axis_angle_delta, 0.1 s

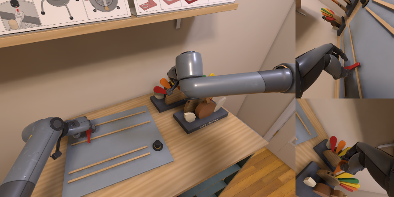R 638 -181 225, 13 -48 -87, 99 14 8, 3, tips 17 35 124, 24 56 125, 6 55 124, -13 42 57. L 688 271 52, 40 1 -92, -30 95 -12, 17, tips 17 -23 124, 26 -70 125, 6 -44 75, -13 -40 67. Camera 195 109 592, 73 -22 -64, -33 -94 -5

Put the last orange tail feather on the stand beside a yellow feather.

right position: 0.1 0.0 -0.1; rotation: 0.65 0.37 -0.66 0.1; gripper: 0.0; thumb: 0.1 1.3 -0.4; index: -0.1 -0.7 -0.3; middle: 0.0 -0.6 -0.3; ring: 0.0 0.0 0.0
left position: 0.0 0.0 -0.1; gripper: 1.5; thumb: 0.0 -0.2 0.0; index: 0.0 0.1 0.0; middle: 0.0 0.0 0.0; ring: 0.0 0.0 0.0
